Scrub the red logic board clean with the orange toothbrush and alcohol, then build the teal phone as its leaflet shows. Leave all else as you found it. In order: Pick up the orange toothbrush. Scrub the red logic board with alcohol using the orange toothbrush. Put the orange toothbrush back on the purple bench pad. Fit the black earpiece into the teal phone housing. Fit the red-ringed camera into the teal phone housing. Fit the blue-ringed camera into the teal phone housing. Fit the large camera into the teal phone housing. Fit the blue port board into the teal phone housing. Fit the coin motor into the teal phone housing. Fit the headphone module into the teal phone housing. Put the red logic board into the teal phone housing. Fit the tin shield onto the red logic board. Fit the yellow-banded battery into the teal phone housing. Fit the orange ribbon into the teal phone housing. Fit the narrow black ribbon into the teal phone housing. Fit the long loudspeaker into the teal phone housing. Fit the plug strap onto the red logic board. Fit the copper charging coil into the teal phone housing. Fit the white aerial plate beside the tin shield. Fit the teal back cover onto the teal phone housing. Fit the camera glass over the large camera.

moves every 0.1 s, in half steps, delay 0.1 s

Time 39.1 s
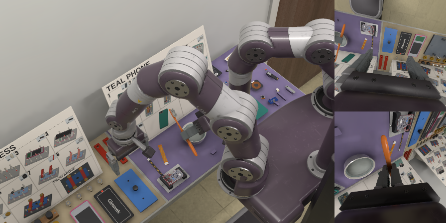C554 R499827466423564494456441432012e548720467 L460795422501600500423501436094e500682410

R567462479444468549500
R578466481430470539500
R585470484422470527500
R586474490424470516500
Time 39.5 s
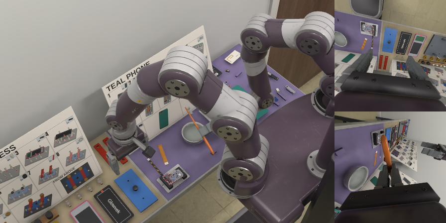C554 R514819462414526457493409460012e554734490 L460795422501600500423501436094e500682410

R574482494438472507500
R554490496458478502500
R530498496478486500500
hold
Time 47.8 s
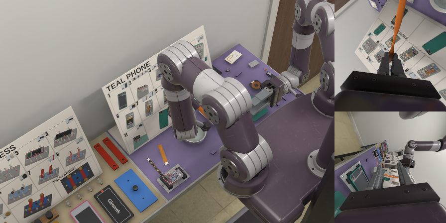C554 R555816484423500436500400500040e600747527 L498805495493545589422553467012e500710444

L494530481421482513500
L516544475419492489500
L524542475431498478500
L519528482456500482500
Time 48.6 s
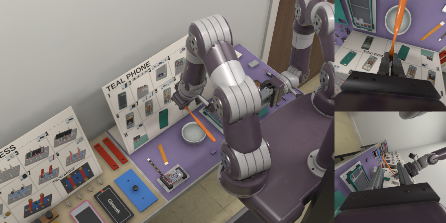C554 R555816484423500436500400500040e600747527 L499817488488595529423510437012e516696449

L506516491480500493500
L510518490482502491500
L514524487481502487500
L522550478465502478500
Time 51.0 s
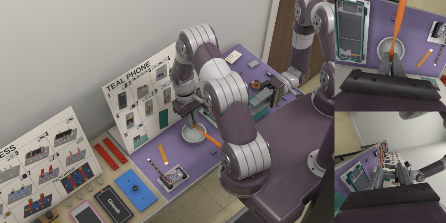C554 R555816483423500436500400500040e599747526 L507837481515597481423500437012e510717464

L499526494
L499534494
L499536494
L499524496
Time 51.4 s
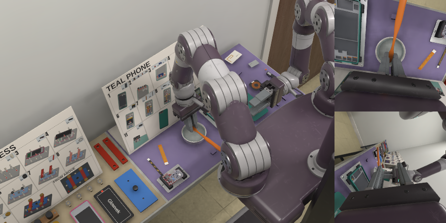C554 R555816483423500436500400500040e599747526 L507842480515597481423500437012e509722465

hold
L502498500
L504494501
L502478500
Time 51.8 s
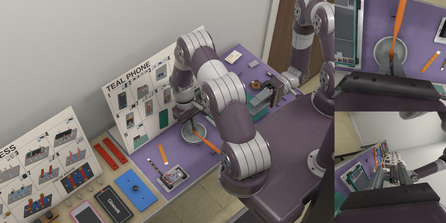C554 R555816483423500436500400500040e600747526 L507845480515597481423500437012e508725466

L499462496
L497458494
L499464496
L500478498
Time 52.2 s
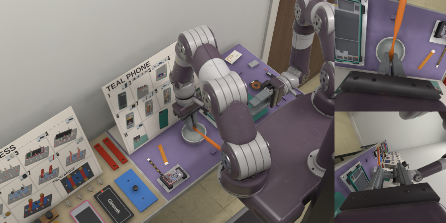C554 R555816483423500436500400500040e600747526 L507839480515597482423500437012e509719464

hold
L500498498
hold
hold
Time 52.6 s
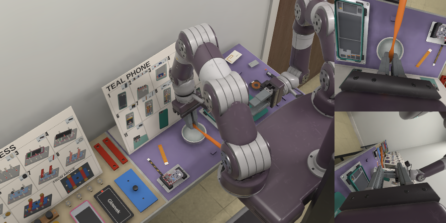C554 R555816483423500436500400500040e599747526 L507836480515597481423500437012e509717463

hold
hold
L494500479502500502500
L486500458505500505500
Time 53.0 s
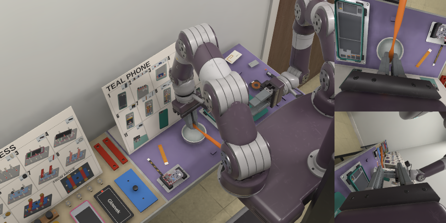C554 R555816483423500436500400500040e599747526 L507836480515597481423500437012e509717463

L475498433510500508500
L467500412512500510500
L464500405512500512500
L464500403512500512500
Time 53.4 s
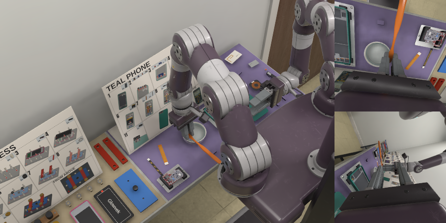C554 R555816483423500436500400500040e600747526 L502837467510599488423500437012e505712457

L466500405512500512500
L469502410512500512500
L480510437508500509500
L489518465503500504500
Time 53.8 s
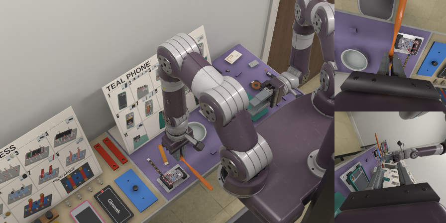C554 R555816483423500436500400500040e599747526 L494837447502600498423500437012e496709445

L495514485500500502500
hold
hold
hold
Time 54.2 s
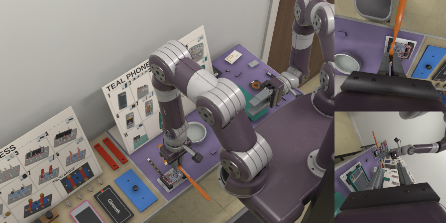C554 R555816483423500436500400500040e599747526 L493840443500600500423500437012e492712443

hold
hold
L501508496
L503518493
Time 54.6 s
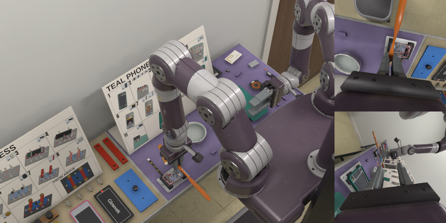C554 R555816483423500436500400500040e599747526 L493839443500600500423500437012e492712443

L503518495
L502512498
L502506498
Le489502506
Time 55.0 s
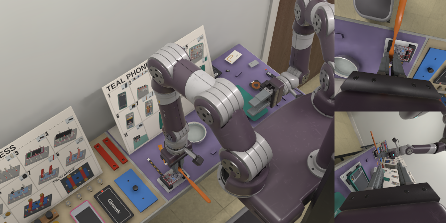C554 R555816483423500436500400500040e599747526 L493843442500600500423500437012e491716444

hold
hold
hold
L503502493
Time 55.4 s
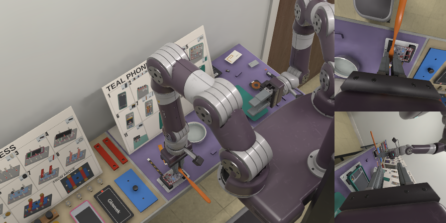C554 R555816483423500436500400500040e599747526 L493843442500600500423500437012e490716445

L506502489
L508504486
L509504484
L511504482
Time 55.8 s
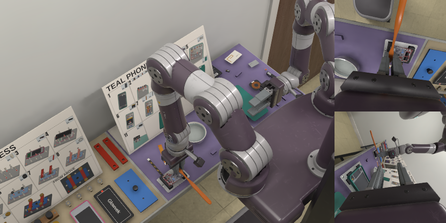C554 R555816483423500436500400500040e599747526 L494843441500600500423500437012e490716444

L511504482
L509504484
R500498498 L509504482
L509504480
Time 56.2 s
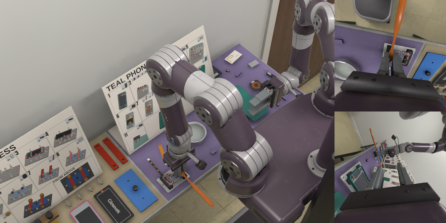C554 R555816483423500436500400500040e599747526 L495843439500600500423500437012e490716444

L505504483
L500504490
L495504497
L490502502
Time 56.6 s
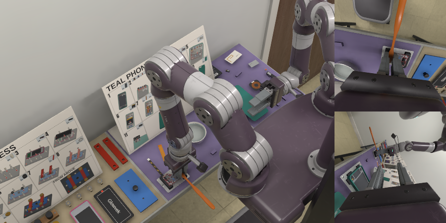C554 R555816483423500436500400500040e599747526 L496843437500600500423500437012e489716442

L487502505
L485504507
L485504509
L483502509
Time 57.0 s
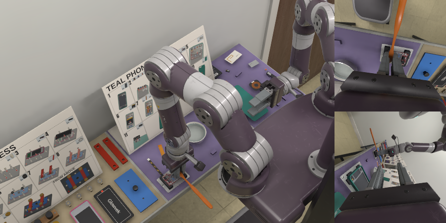C554 R555816483423500436500400500040e599747526 L494843438500600500423500437012e489716442

L485502507
L487502506
L487502505
L493502497
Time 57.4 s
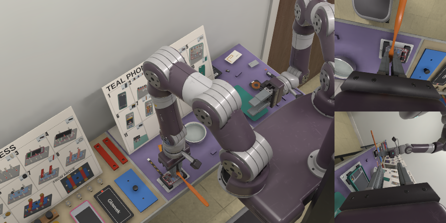C554 R555816483423500436500400500040e599747526 L491843439500600500423500437012e488716442

L498502490
L503502485
L505502481500500500500
L505502481
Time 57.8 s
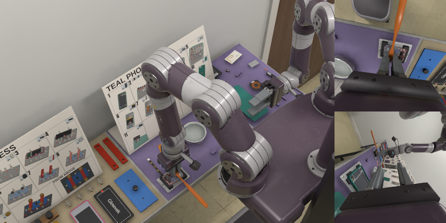C554 R555816483423500436500400500040e599747526 L491843438500600500423500437012e487716441

L505502481
L505502483
L505502483
L505502483
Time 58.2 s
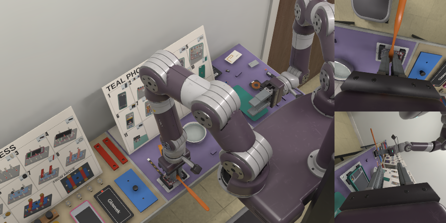C554 R555816483423500436500400500040e599747526 L492843435500600500423500437012e486716439

L503502485
L498502490
L492502499
L487502505
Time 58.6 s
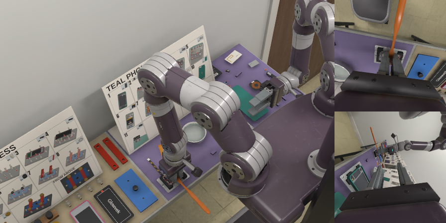C554 R555816483423500436500400500040e599747526 L492843433500600500423500437012e485716437

L483502505
L483502505
L485502507
L487502506
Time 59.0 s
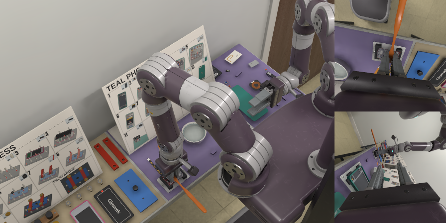C554 R555816483423500436500400500040e599747526 L489843434500600500423500436012e484716437

L487502506
L487502505
L487502505
L493502497
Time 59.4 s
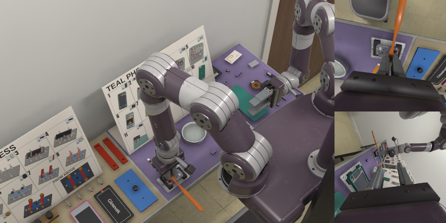C554 R555816483423500436500400500040e599747526 L487843435500600500423500436012e484716437

L498502490
L503502485
L505502483
L507502482
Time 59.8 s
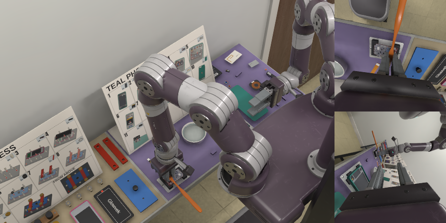C554 R555816483423500436500400500040e599747526 L486843434500600500423500437012e483716436

L507502484
L507502484
L507502484
L507502484
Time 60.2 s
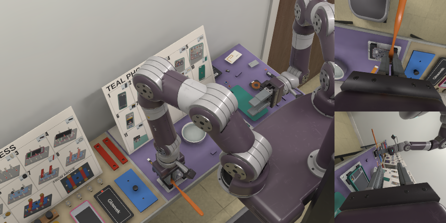C554 R555816483423500436500400500040e599747526 L487843431500600500423500437012e482716434

L504502487
L499502494
L494502501
L489502506
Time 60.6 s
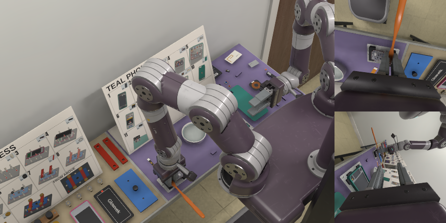C554 R555816483423500436500400500040e599747526 L488843430500600500423500437012e482716433

L487502508
L487502508
L489502508
L489502508
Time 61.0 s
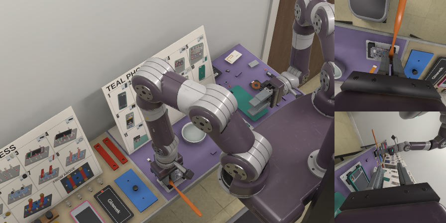C554 R555816483423500436500400500040e599747526 L485843431500600500423500436012e482716433

L489502508
L489502508
L491502508
hold
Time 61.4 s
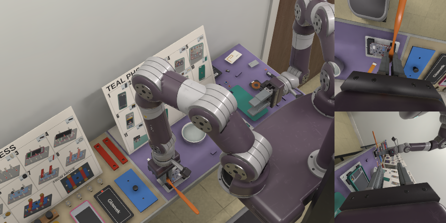C554 R555816483423500436500400500040e599747526 L483843433500600500423500436012e482716434

L498502500
hold
hold
L503502495
L507502493
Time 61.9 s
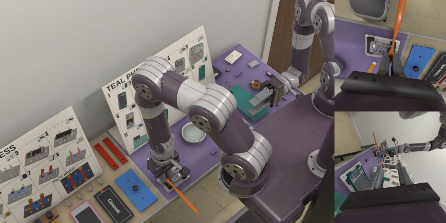C554 R555816483423500436500400500040e599747526 L483843434500600500423500437012e482716434

L510502488
L514504485
L514504487
L514504487
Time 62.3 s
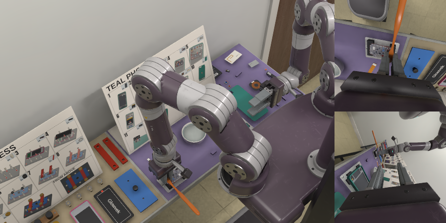C554 R555816483423500436500400500040e599747526 L484843432499600501423500436012e481716433

L516504487
L512504490
L514502489
Re500500498 L512504490e493506503
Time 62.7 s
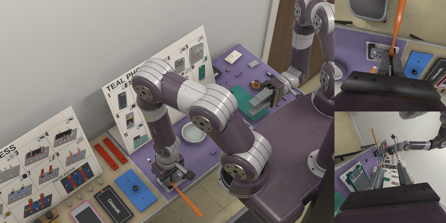C554 R555816483423500436500400500040e599747526 L487843430500600500423500436012e482716433

L506504497
L501504506
L498502511
L496502513
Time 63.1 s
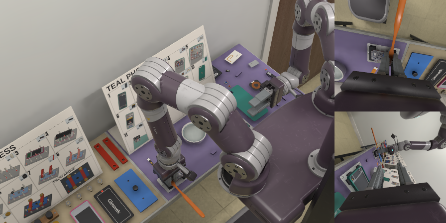C554 R555816483423500436500400500040e599748526 L488843430500600500423500436012e481716434

L494502513
L494502513
L494502513
L494502513
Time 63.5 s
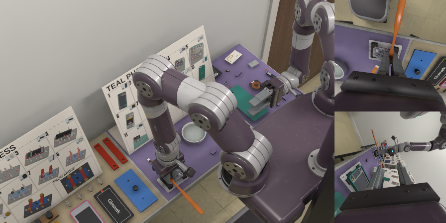C554 R555816483423500436500400500040e599747526 L487843433500600500423500437012e482716435

L496502513
L498502511
L503502504
L507502497
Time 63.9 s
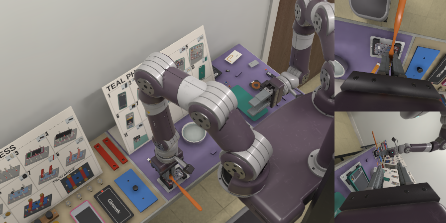C554 R555816483423500436500400500040e599747526 L486843436500600500423500437012e483716437

L513502492
L517504491
L517504491
L516504489
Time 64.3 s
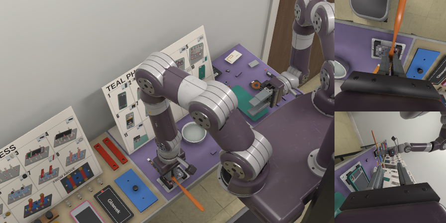C554 R555816483423500436500400500040e599747526 L488843435500600500423500436012e484716438

L515504491
L517504491
L517504491
L515504491
